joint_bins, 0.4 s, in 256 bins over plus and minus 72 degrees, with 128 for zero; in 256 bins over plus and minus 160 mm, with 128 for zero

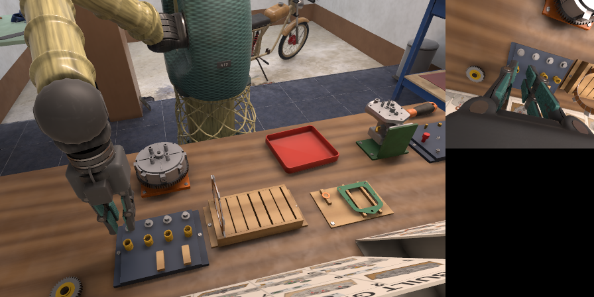R joints 132 29 25 67 -39 -74 14, 903 -414 100, 0 0 -100, 9 100 0, 19. Torso joints 455. Base. Camera 1266 -307 529, -73 19 -65, 29 96 -4

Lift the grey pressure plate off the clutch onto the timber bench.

142 136 131 156 118 131 109 64 129 128 128 128
